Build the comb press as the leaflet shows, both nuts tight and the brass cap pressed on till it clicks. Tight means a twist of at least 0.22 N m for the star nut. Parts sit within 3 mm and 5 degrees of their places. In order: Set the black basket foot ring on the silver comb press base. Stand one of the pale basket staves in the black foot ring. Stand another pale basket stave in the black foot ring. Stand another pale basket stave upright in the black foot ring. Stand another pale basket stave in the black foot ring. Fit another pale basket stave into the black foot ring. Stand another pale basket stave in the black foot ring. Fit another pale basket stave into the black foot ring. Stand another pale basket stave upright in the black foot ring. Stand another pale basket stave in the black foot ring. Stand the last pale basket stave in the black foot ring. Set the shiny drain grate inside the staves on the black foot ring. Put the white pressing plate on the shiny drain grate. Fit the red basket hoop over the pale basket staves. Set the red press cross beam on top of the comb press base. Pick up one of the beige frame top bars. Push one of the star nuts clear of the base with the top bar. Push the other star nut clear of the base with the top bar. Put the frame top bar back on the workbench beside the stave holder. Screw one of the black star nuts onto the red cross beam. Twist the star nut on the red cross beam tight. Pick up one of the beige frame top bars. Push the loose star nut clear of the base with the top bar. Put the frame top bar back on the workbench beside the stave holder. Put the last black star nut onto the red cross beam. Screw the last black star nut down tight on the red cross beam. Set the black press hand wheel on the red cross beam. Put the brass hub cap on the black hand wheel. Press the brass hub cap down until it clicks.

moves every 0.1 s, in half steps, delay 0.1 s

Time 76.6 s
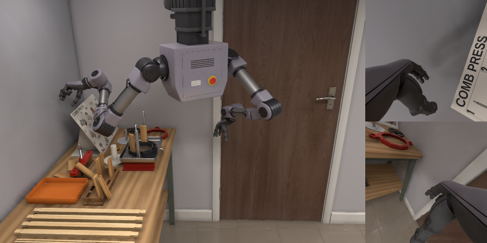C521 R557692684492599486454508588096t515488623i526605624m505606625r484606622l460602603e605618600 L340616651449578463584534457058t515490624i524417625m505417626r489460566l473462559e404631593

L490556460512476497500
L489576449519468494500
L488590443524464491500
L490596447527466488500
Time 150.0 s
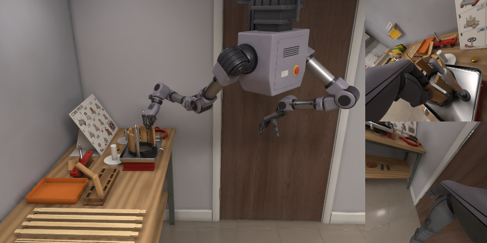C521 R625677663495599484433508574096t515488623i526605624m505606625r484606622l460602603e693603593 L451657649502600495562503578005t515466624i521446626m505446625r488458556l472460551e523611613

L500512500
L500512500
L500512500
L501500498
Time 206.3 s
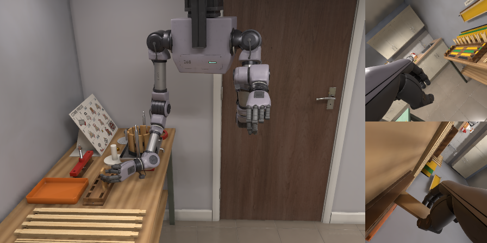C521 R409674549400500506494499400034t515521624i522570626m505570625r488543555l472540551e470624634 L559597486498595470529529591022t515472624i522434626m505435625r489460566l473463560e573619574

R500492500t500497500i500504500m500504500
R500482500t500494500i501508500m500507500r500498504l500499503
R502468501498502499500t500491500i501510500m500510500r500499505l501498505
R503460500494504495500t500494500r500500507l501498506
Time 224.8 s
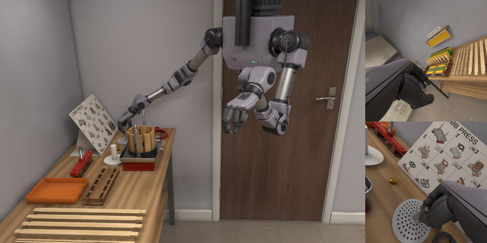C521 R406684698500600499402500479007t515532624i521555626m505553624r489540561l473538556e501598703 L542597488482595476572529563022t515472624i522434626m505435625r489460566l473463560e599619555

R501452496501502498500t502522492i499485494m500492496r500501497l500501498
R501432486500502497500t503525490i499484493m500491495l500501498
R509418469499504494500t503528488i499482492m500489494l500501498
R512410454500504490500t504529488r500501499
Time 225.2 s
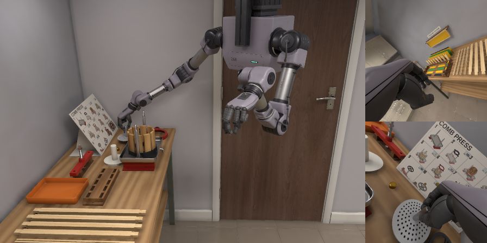C521 R406676697501600499402501480007t515533624i521556626m505553624r488541557l473539553e503594711 L542597488482596476572529562022t515472624i522434626m505435625r489460566l473463560e599619555

R512406444504506488500i498481492l500501499
R510406437507508490500r500501499l500501499
R508412433508508493500
R509418429506510495500
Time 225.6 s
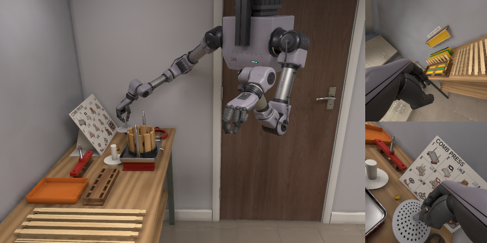C521 R409657686507600502401508484006t515533624i521556626m505553625r488542556l472540551e502583720 L542597488482596476572529563022t515472624i522434626m505435625r489460566l473463560e599619555

R510424420503510500500
R516434412500512503500
R526450406498512503500
R534464405496512505500
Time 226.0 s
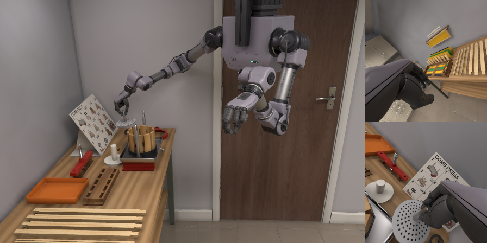C521 R411641670508600504401508492006t515533624i521556626m505553625r488542556l472540551e499583718 L542597488482595476572529563022t515472624i522434626m505435625r489460566l473463560e599619555

R546476407496510505500
R558486411496510505500
R570496420498508503500
R580502430498508503500
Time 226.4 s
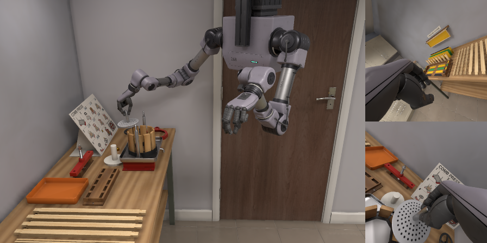C521 R421636650504600501400504501006t515533624i521556626m505553625r488542556l472540551e505601703 L542597487483595476572529563022t515472624i522434626m505435625r489460566l473463560e599619555

R579508445499506504500
R570510460499506504500
R547512478
R523512490
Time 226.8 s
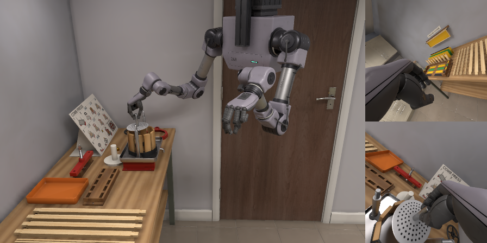C521 R436637638501600500400501506006t515533624i521556626m505553625r488542556l472540551e519615688 L542597487483595476572529563022t515472624i522434626m505435625r489460566l473463560e599619555

R505506496
Ri498480491m500490495r500501500
hold
R499498502
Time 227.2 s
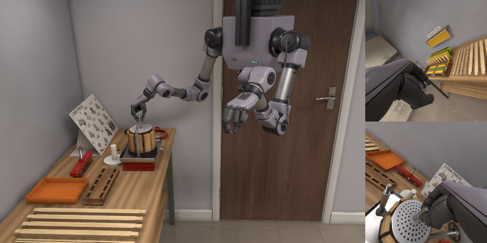C521 R440639636501600500400501506006t515533624i521556626m505553625r488542556l472540551e523617685 L542597488482595476572529563022t515472624i522434626m505435625r489460566l473463560e599619555

R499498502499500502500
R500500500498500506500
R502500501499500512500
R503504500498500509500
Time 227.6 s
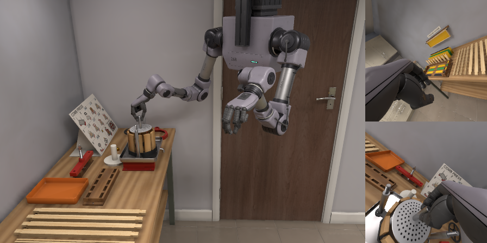C521 R439639637500600500400500506006t515533624i521556626m505553625r488543556l472540551e524617686 L542597488482596476572529563022t515472624i522434626m505435625r489460566l473463560e599619555

R500508500
R498510499499500502500
R500510500
R502512501
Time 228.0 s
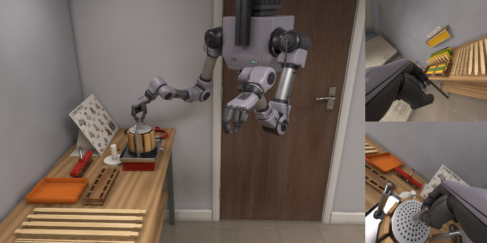C521 R439640637495600499400495506006t515533624i521556626m505553625r488543556l472540551e527618686 L542597488482596476572529563022t515472624i522434626m505435625r489460566l473463560e599619555

R500510500
R500508500
R498504499
hold
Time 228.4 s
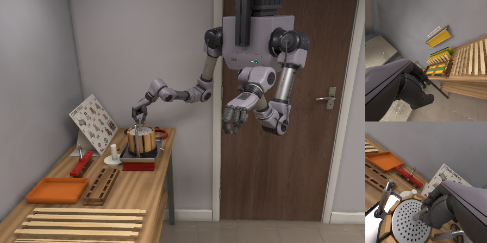C521 R440643636495600498400495506006t515533624i521556626m505553625r488543556l472540551e528618686 L542597487482595476572529563022t515472624i522434626m505435625r489460566l473463560e599619555

hold
hold
R499518502
R499542502
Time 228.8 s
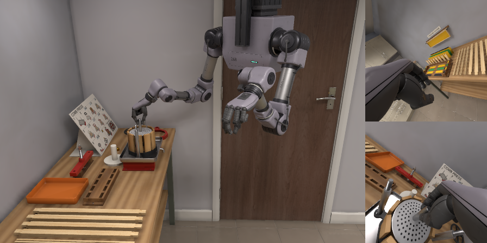C521 R440644636494600498400495506006t515533624i521556626m505553625r488543556l472540551e528619686 L542597488482595476572529563022t515472624i522434626m505435625r489460566l473463560e599619555

R502560501t504528487i498479490m500491495
R501566498
R500568500
R500568500
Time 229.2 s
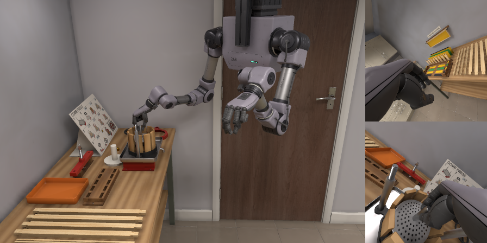C521 R440653637495600499400495506006t515533624i521556626m505553625r488543556l472540551e532620684 L542597488483596476572529563022t515472624i522434626m505435625r489460566l473463560e599619555

R500548500
R500528500
R500510500
hold
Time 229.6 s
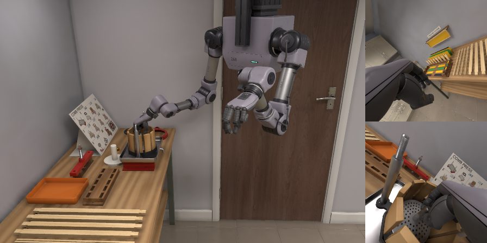C521 R439666636495600498400495506006t515533624i521556626m505553625r488543556l472540551e535621682 L542597488482595476572529563022t515472624i522434626m505435625r489460566l473463560e599619555

Rm500492496
hold
R500502500t503521492i499484493m500494497
Rt501508498i500494498m500498499
R500500500t500499500i500501500m500501500
hold
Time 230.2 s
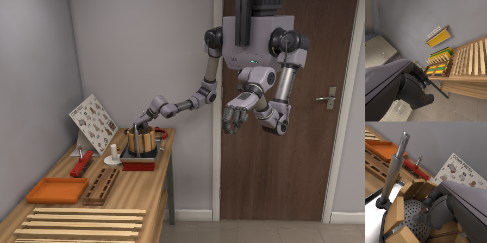C521 R439666636494600498400494506007t515533624i521556626m505553625r488543556l472540551e535621682 L542597488482595476572529563022t515472624i522434626m505435625r489460566l473463560e599619555

Ri500501500m500501500
Rt500500499m500501500
Rt500498500i500502500m500503500
Rt500494500i501509500m500510500r500499503l500499502
R500498500t500491501i501514499m500515500r500499505l500499504
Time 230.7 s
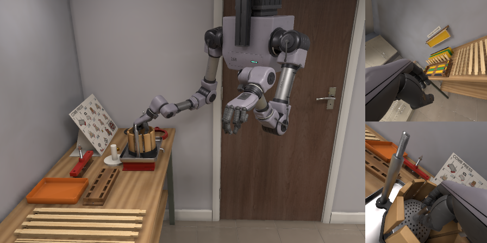C521 R439666636494600498400495506013t515530624i521559626m505556625r488543556l472540551e535621682 L542597488482596476572529563022t515472624i522434626m505435625r489460566l473463560e599619555

R500488500t500490501m500514501r500499505l500499504
R500478500t500491500i501508499m500510500r500499505l500499505
R500464500t500496500m500505500r500499504l500499504
R500454500t500499500r500498504l500499504
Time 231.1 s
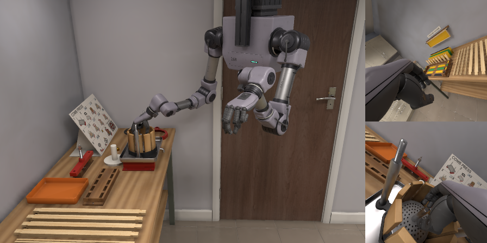C521 R439663636494600498400495506039t515519624i523573625m505572625r489541563l473539556e534621682 L542597488482595476572529563022t515472624i522434626m505435625r489460566l473463560e599619555

R500448500t500501500l500499502
R500450500t500502500
R500460500
R500472500
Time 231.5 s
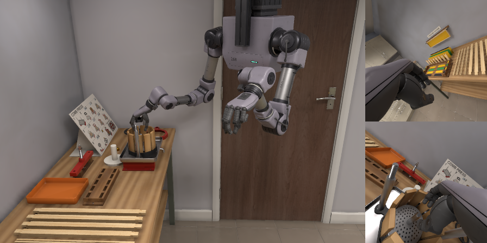C521 R440653637494600498400494506039t515519624i523574625m505574625r489540566l473538559e532620684 L542597488482595476572529563022t515472624i522434626m505435625r489460566l473463560e599619555

R500484500
hold
hold
hold
R482496497501496498500t500496500i500504500m500504500
